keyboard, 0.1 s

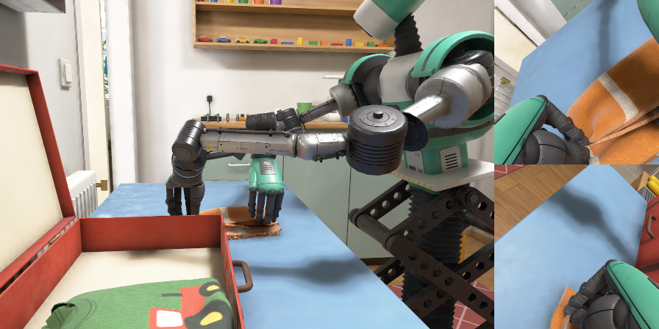R 58 268 857, -3 98 21, 14 21 -97, 0, tips 10 44 123, 21 47 124, 3 54 127, -13 47 121, -28 49 110. L -118 266 821, -1 100 4, 25 4 -97, 0, tips 17 -39 125, 22 -52 126, 9 -54 127, -13 -47 122, -27 -49 110. Base. Camera 304, 0 17 99, 100 -1 0

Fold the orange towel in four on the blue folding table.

R> s1 thumb -1 -2 2 index 1 2 1 L> thumb -1 1 2 index 1 -2 1
